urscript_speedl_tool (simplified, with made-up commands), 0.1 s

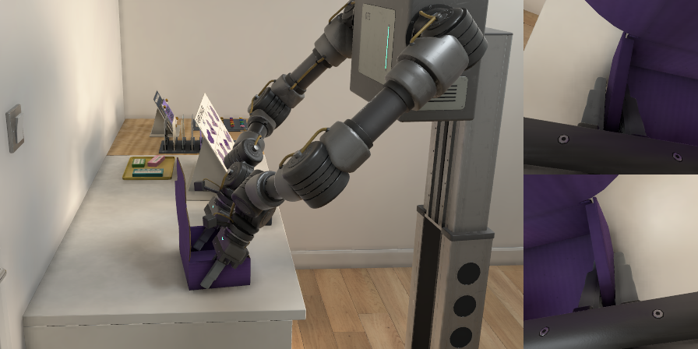R -157 722 1624, -56 82 -12, -22 0 98, 9. L -119 724 1416, -55 83 -14, -21 3 98, 12. Base. Camera 745, 0 31 95, 100 -1 0

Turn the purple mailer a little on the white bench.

right: speedl(in_tool([0.008, 0.005, -0.013, 0.00, -0.04, 0.00]), a=5)
right: rq_move(236)
left: speedl(in_tool([0.046, 0.002, -0.106, -0.08, -0.15, -0.05]), a=5)
left: rq_move(178)
set_base([0.000, 0.000, 0.00])
